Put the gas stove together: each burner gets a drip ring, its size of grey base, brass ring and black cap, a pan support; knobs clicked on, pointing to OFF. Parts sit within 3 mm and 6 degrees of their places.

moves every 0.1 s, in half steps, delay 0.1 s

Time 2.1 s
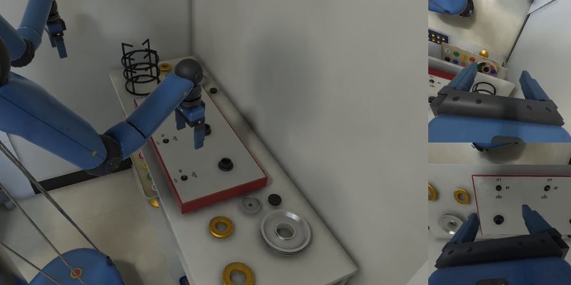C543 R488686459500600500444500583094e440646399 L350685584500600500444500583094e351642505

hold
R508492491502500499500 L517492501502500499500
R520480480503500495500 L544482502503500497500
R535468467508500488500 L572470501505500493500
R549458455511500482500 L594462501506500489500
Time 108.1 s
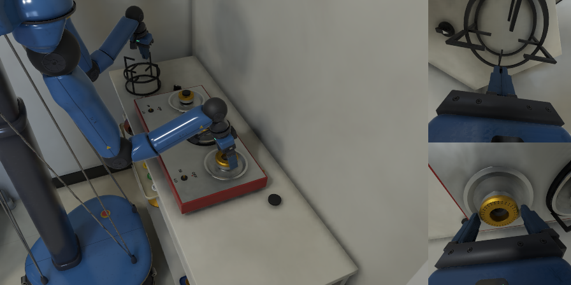C543 R521720472522597509460500592090e435689444 L429715630509597523407499537005e383689555

R521458487500500500470 L535454461500514500500
R546470474 L556456439500528500500
R567484461 L571464423500538500500
R580494452 L576472416500546497500
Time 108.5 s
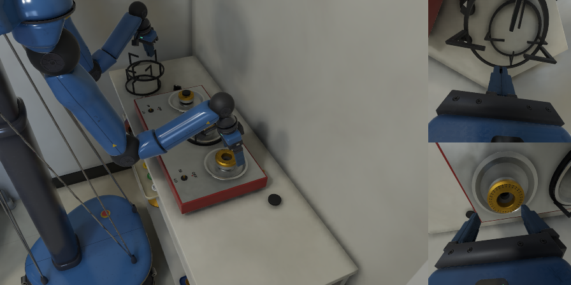C543 R527713468523597509460500592090e441688445 L438707620512597522414499551005e385689555

R585506448 L576474416502552496500
R583520449 L574474418505556496500
R580530452 L574474418505558493500
R579536453500500497500 L576474416505560493500
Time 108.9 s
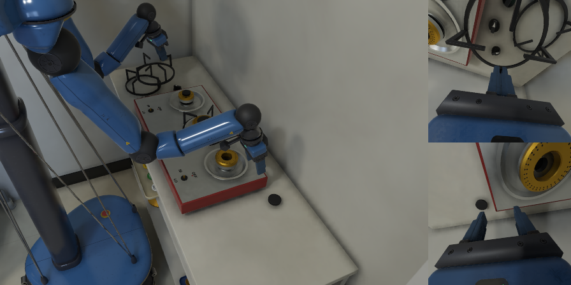C543 R546716457522597510460500592060e455682443 L455701601523596518441499581005e388689551

R573544456 L576474416506562495500
R567550461 L576478416505562496500
R549554471 L576486413502560499500
R524558485 L573496413501556502500
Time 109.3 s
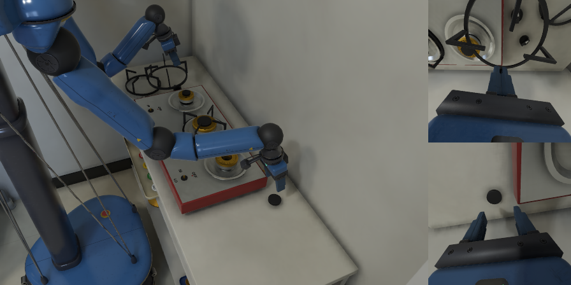C543 R562726447522597510460500592060e467674439 L472696583532594508484497599005e394688549

R506548498 L570508416501552507500
R498528501 L567522416498550513500
R498510501 L556538428495544512500
L541550449497534508500
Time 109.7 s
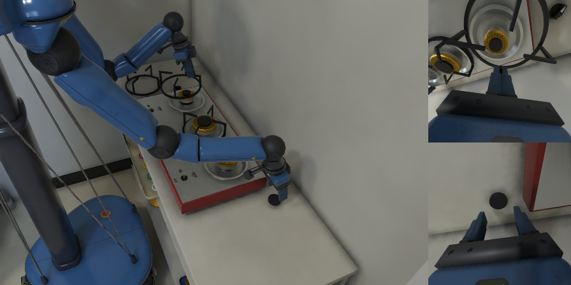C543 R563735446523597510460500592060e470672439 L488701562526596494527498596005e406684546

L522546470498520504500
L508528488500510503500
L502512499
L498502501500500500500
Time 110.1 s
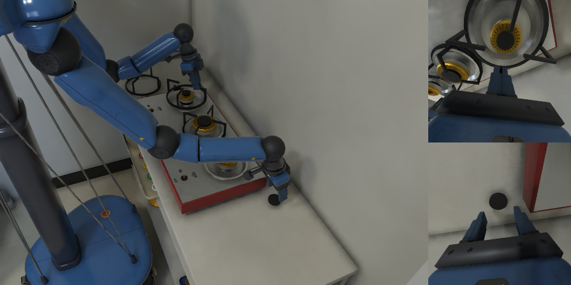C543 R563735446523597510460500592060e470672439 L492708558523597491537500593005e407684545

R500500500
hold
hold
R499522498 L498510501
